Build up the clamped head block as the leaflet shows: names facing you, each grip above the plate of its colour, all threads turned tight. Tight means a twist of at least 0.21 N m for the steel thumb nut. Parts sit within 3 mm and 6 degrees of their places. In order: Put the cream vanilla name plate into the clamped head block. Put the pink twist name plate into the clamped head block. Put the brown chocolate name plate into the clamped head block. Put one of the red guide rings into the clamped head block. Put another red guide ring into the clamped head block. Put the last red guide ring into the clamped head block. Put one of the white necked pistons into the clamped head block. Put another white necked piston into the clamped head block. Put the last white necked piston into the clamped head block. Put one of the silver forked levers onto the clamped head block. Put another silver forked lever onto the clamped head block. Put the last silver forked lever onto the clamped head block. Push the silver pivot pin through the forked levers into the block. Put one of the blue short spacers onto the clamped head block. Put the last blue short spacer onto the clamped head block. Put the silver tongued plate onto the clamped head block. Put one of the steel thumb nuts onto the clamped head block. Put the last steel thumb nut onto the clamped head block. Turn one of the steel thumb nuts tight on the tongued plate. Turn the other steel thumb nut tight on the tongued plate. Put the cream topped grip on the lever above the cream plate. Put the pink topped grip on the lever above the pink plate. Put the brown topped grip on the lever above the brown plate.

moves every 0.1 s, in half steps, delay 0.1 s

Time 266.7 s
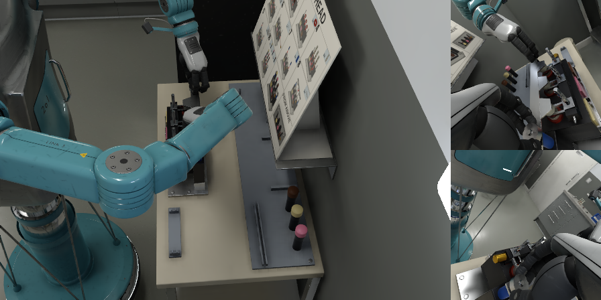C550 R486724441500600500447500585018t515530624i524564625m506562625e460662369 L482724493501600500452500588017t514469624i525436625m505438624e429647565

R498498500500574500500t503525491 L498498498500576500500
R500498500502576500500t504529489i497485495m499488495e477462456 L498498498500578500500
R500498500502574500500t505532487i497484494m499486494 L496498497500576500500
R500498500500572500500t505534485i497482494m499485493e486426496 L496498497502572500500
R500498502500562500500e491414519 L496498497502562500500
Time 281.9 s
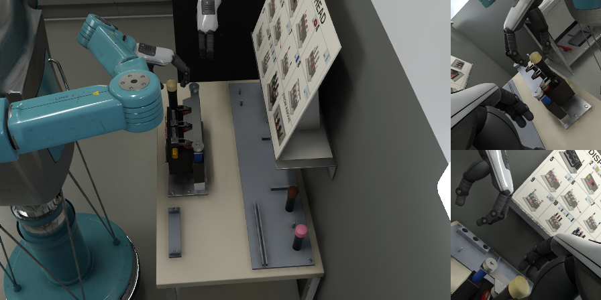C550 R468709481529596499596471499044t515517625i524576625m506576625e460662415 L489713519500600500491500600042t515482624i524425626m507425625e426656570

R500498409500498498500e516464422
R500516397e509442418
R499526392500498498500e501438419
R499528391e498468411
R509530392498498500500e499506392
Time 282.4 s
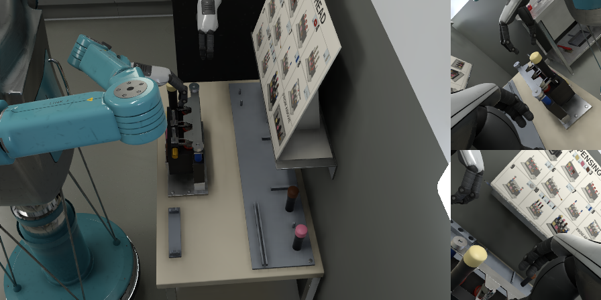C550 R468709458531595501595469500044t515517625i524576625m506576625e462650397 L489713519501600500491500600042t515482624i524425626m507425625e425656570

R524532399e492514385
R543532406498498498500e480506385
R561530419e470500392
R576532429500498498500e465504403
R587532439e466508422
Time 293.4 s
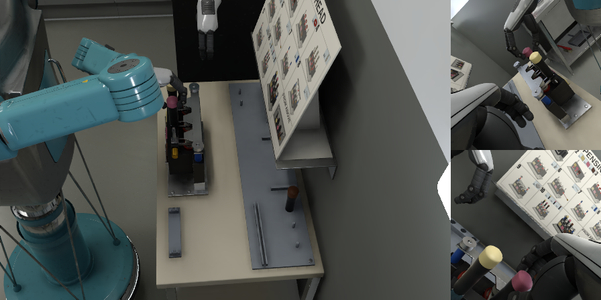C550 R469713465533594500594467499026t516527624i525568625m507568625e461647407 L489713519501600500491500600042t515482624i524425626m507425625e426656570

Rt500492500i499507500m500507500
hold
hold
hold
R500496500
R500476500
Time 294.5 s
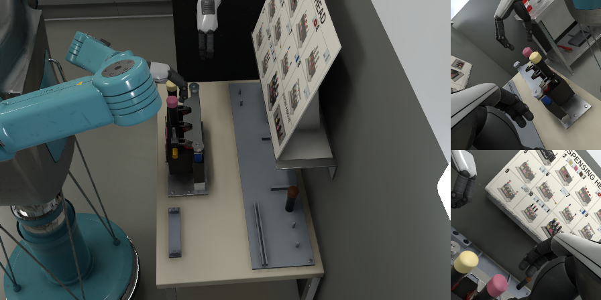C550 R469704458534594501594466500044t516518624i524576625m507576625e460641397 L489713519501600500491500600042t515482624i524425626m507425625e426656570

R541520417
R568534440500498500500
R587544459500496500500e493526428
R594546468e494524450
R595546475500498498500e499528465
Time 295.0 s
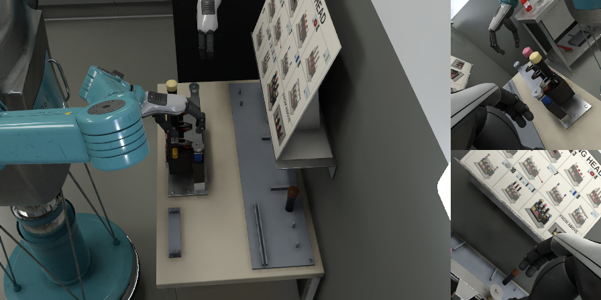C550 R482709438535594501594465502044t516518624i524576625m507576625e458641374 L489713519501600500491500600042t515482624i524425626m507425625e425656570

R597546477500498498500e498530473
R595546476500496498500
R595548476
R597548477501498496500e503556482
R597548477501498496500e504562488
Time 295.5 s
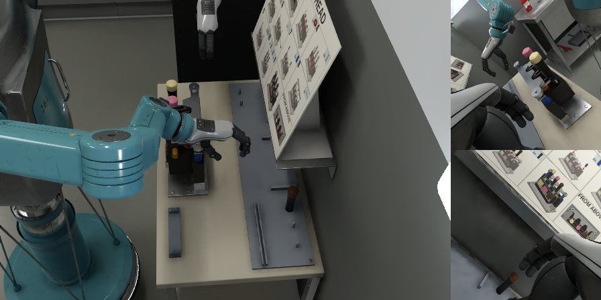C550 R507722432535594502593465505044t516518624i524576625m507576625e458649367 L489713519501600500491500600042t515482624i524425626m507425625e426656570

R597548475500498498500
R597546477500496498500
R592546480
R582548483e509542530
R560550491503498496500e509540534
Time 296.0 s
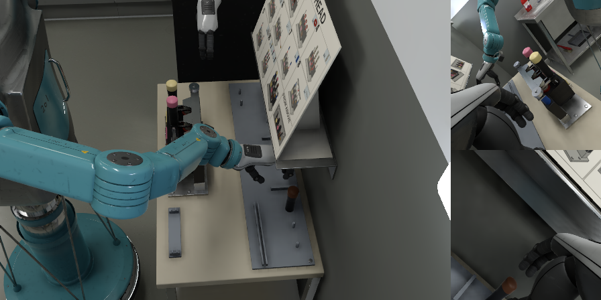C550 R533735425536593502593464507044t516518624i524576625m507576625e459662368 L489713519501600500491500600042t515482624i524425626m507425625e426656570

R540550500
R524544504
R514534504
R508518503
R502506502500500500500
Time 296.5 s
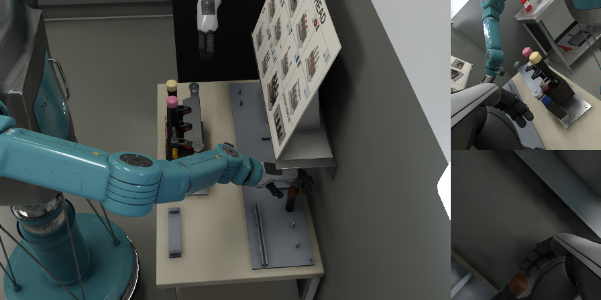C550 R543747423537593503592462507044t516518624i524576625m507576625e461672375 L489713519501600500491500600042t515482624i524425626m507425625e426656570

hold
hold
Rt499504500i500498500m500497500
Rt499506500i500496500m500495500
R502498500m500495500
Rt500505500i500496500m500495500
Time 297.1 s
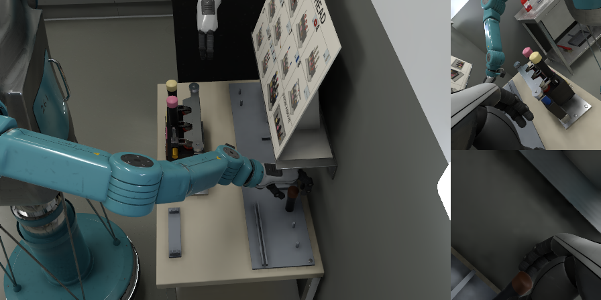C550 R543747424537593503592463507037t515521624i524574625m507573625e461673375 L489713519501600500491500600042t515482624i524425626m507425625e426656570

Rt500504500i500496501m500495500
Rt500504500m500495500
Rt500504500i500496500m500495500
Rt500504500i500494500m500495500
Rt500499500i500494500m500500499
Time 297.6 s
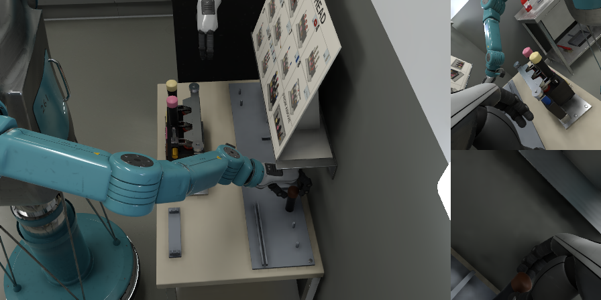C550 R543747424537593503592462507026t515526625i524569626m507567626e461673375 L489713519501600500491500600042t515482624i524425626m507425625e426656570

Ri500495500
Rt500505499i500498499m500497499
Rt501514497i499496499m500493499
Rt501515497
R500494500t502515496i499495498m499493498
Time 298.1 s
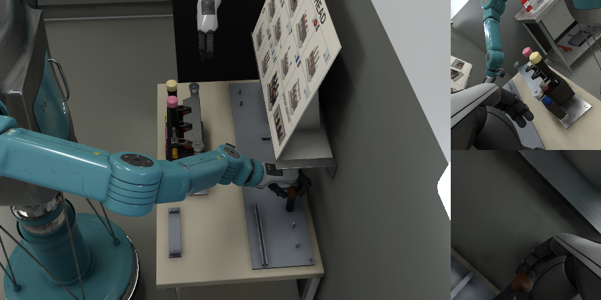C550 R543747424537593503592463507023t515527625i524565626m507565626e461673375 L489713519501600500491500600042t515482624i524425626m507425625e426656570

R500488500t501515496i499493498m499492497
R500480500
R500476500t501514496
R500474500
R500474500t501516496i499493498m500491497
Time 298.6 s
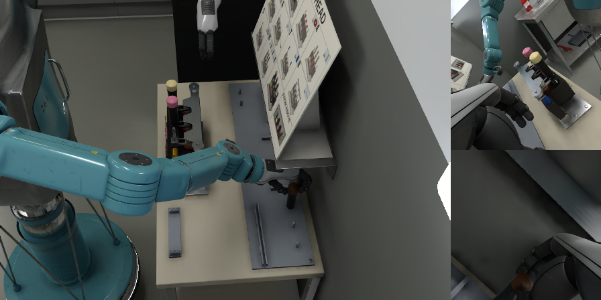C550 R543743424537593503592463508022t515528624i524565625m506565625e461670374 L489713519501600500491500600042t515482624i524425626m507425625e426656570

R500484500t502518494i499492497m500491496
Rt502520494i499491497m500490496
hold
hold
R477492504e499484492
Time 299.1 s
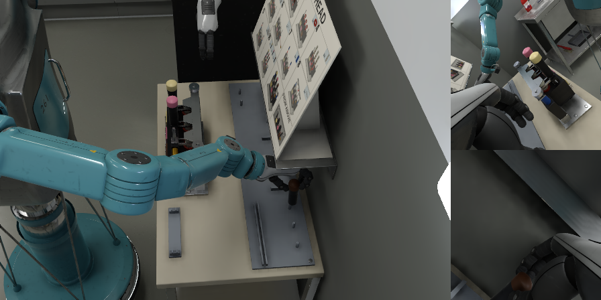C550 R543740424537593503592463507021t515528624i524564625m506564625e461668373 L489713519500600500491500600042t515482624i524425626m507425625e426656570

R452482511500502500500
R429470515500504502500
R412464519e492466472
R404462521499502504500e492464476
R405462524e493468483
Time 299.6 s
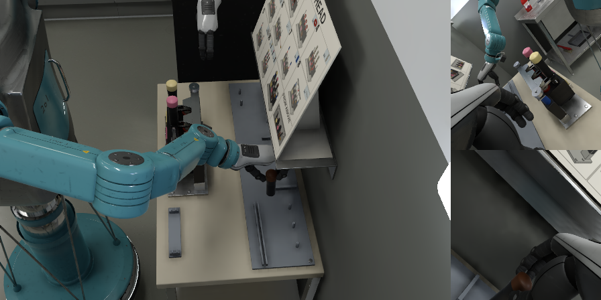C550 R527734427537593502593463506021t515528624i524564625m507564625e459662368 L489713519500600500491500600042t515482624i524425626m507425625e426656570

R412452531499504504500e497466495
R423442538e502460514
R444430548499504504500
R461422555
R459420556499502504500
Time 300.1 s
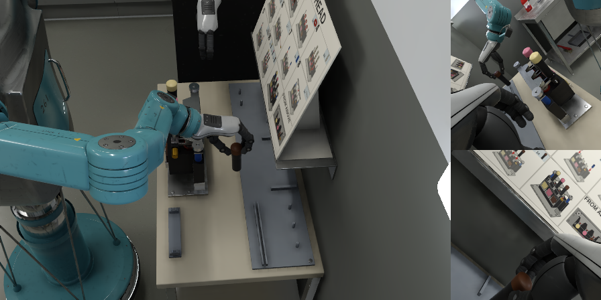C550 R507718437535594501594465503021t515528624i524564625m507564625e459652368 L489713519500600500491500600042t515482624i524425626m507425625e426656570

R444428550497502504500e502450541
R425440539498504502500e500456538 Le500498500
R412452529500504502500e498466536
R405462522e497468534
R405462522499502504500
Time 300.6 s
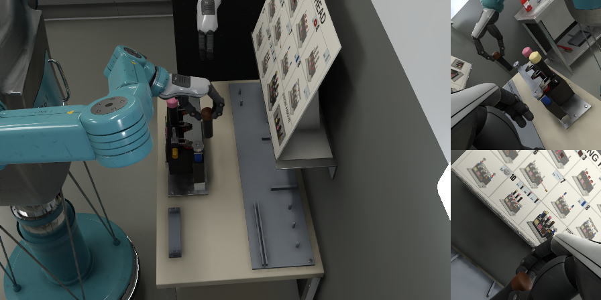C550 R489702447533594500594467501021t515528624i524564625m507564625e459641378 L489713519500600500491500600042t515482624i524425626m507425625e426656570

R410472520499504504500
R422484518e496472550
R454504511e493474541
R483520503e496486526
R498518500
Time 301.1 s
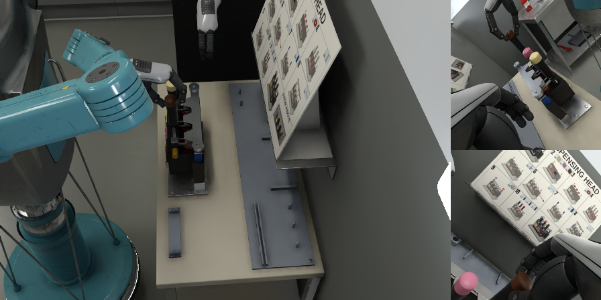C550 R470698451532595499595468499021t515528624i524564625m507564625e458634389 L489713519501600500491500600042t515482624i524425626m507425625e426655570

hold
hold
hold
R502504498498500502500
R502508498
R500508498
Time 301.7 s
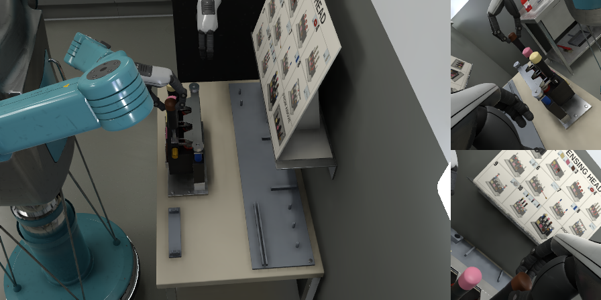C550 R470700451531595499595469499021t515528624i524564625m507564625e458634390 L489713519501600500491500600042t515482624i524425626m507425625e426655570

R500506500
R500508500
R500508500
hold
R500502500
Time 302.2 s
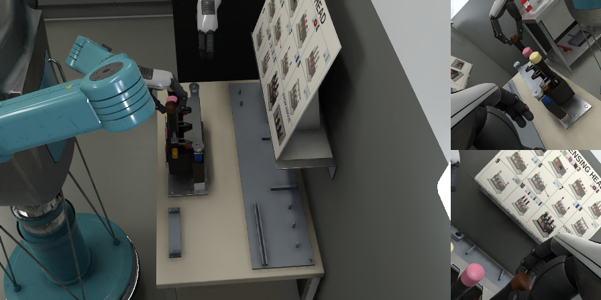C550 R470702451531595498595469500021t515528624i524564625m507564625e459635391 L489713519501600500491500600042t515482624i524425626m507425625e426655570

Rt501520494i499493498m499490496
hold
R500502500
R500516500
R500534502
R500542502
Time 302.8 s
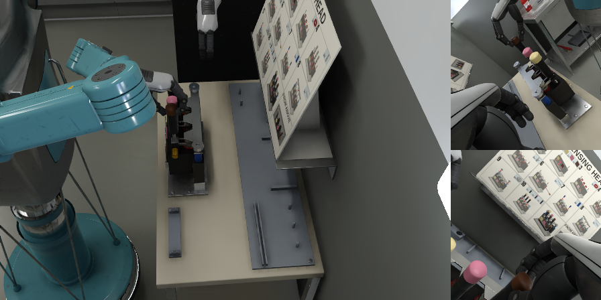C550 R470705451531595498595469500021t515528624i524564625m506564625e459636391 L489713519501600500491500600042t515482624i524425626m507425625e426655570

R500540500
R500528500
R500516500
R500508500
hold
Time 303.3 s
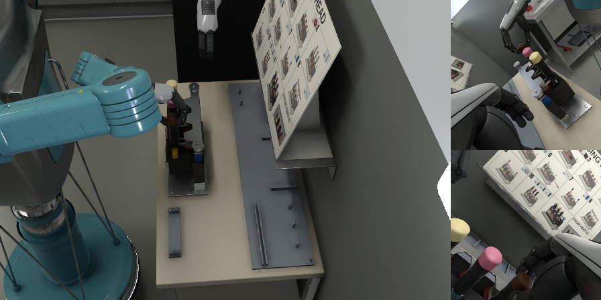C550 R470712451531595498595469500021t515528624i524564625m506564625e461642394 L489713519501600500491500600042t515482624i524425626m507425625e426655570

hold
Rt500515496i499494499m500492497
Rt500505499i500498500m500497499
Rt500499500i500501500m500501500
Rt500499500m500501500
Rt500498500i500502500m500502500
Rt500498500i500502500m500502500
Rt500494500i500506500m500506500
Rt500491500i500510500m500509500
Ri500508500
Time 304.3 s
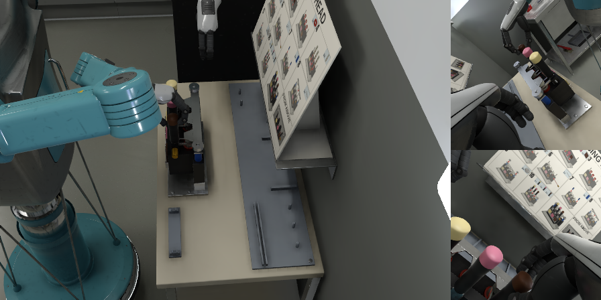C550 R470713451531595498595469500028t515525625i524568625m506568625e461643394 L489713519501600500491500600042t515482624i524425626m507425625e426655570

hold
hold
hold
R502496500e495490505
R500476500
